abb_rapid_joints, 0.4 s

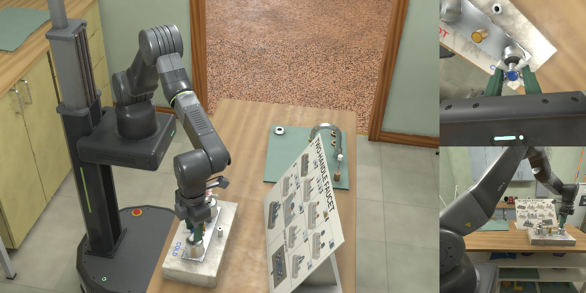R joints 50 53 56 0 71 86, 420 -535 130, 0 0 -100, 69 -72 0, 31. Torso joints 503. Base. Camera 710 -1483 1171, -18 77 -61, 98 22 0
MoveAbsJ [50.3,53.5,55.6,0.2,71.0,85.7], vmax, fine, tool0;
g_MoveTo 30.6;
Set_torso [503.0];
Set_base [0.0,0.0,0.0];

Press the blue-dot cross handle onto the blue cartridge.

MoveAbsJ [50.3,54.5,56.0,0.3,69.6,85.7], vmax, fine, tool0;
g_MoveTo 0.2;
Set_base [0.0,0.1,0.0];
